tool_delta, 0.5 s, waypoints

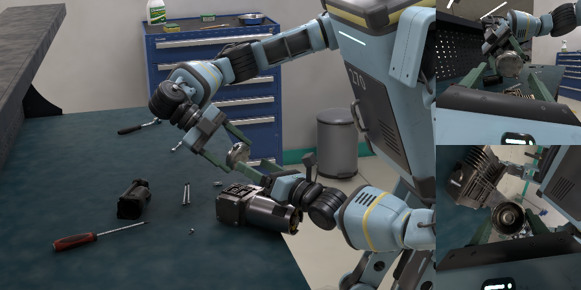R 15 529 1374, 75 62 -23, 64 -60 47, 70. L 55 544 1340, -73 -26 64, 58 26 77, 90. Base. Camera 697, -2 34 94, 100 5 0

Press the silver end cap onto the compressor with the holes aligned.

R500500500500501500490 L499501528500502500496 B500500500
